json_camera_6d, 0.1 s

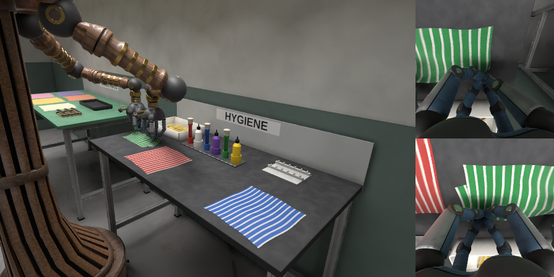R -316 -12 1510, -2 94 33, 2 -33 94, 3, tips 0 -16 173, 14 -4 172, -1 7 171, -12 -1 172. L -449 -59 1634, -2 94 34, -100 -3 1, 0, tips 0 3 181, 15 0 172, 4 -11 174, -9 -7 183. Base. Camera 529, 2 -94 -33
{"right": {"position": [-0.316, -0.012, 1.510], "rotation": [-1.000, -0.029, 0.009, 0.018, -0.332, 0.943], "gripper": 0.003, "thumb": [0.000, -0.016, 0.173], "index": [0.014, -0.004, 0.172], "middle": [-0.001, 0.007, 0.171], "ring": [-0.012, -0.001, 0.172]}, "left": {"position": [-0.449, -0.059, 1.634], "rotation": [-0.017, 0.335, -0.942, -1.000, -0.027, 0.009], "gripper": 0.000, "thumb": [0.000, 0.003, 0.181], "index": [0.015, 0.000, 0.172], "middle": [0.004, -0.011, 0.174], "ring": [-0.009, -0.007, 0.183]}, "base": [0.000, 0.000, 0.000]}

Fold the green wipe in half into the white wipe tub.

{"right": {"position": [-0.316, -0.012, 1.509], "rotation": [-1.000, -0.029, 0.009, 0.019, -0.332, 0.943], "gripper": 0.055, "thumb": [0.000, -0.040, 0.179], "index": [0.039, 0.000, 0.179], "middle": [0.000, 0.040, 0.179], "ring": [-0.040, 0.000, 0.178]}, "left": {"position": [-0.449, -0.059, 1.634], "rotation": [-0.017, 0.335, -0.942, -1.000, -0.027, 0.009], "gripper": 0.000, "thumb": [0.000, -0.015, 0.170], "index": [0.008, 0.000, 0.168], "middle": [0.000, 0.002, 0.166], "ring": [0.022, 0.000, 0.164]}, "base": [0.000, 0.000, 0.000]}
